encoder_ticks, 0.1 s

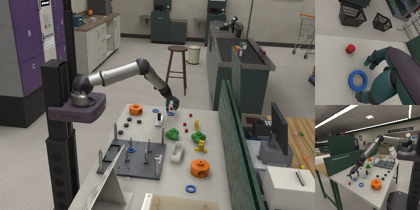R joints -30 77 33 61 -75 20 45, 526 527 39, 0 -1 -100, 64 77 0, 58, tips 15 10 124, 24 83 126, 6 83 125, -10 40 66, -22 40 59. Torso joints 828. Base. Camera 647 -1485 964, -10 91 -40, 99 13 4
1704,2926,2427,2744,1192,2276,2563,58,15,10,124,24,83,126,6,83,125,-10,40,66,-22,40,59,828,0,0,2048

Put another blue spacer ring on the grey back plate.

1697,2935,2418,2737,1186,2268,2574,58,15,11,124,24,83,126,6,83,125,-10,40,66,-22,40,59,828,0,0,2048
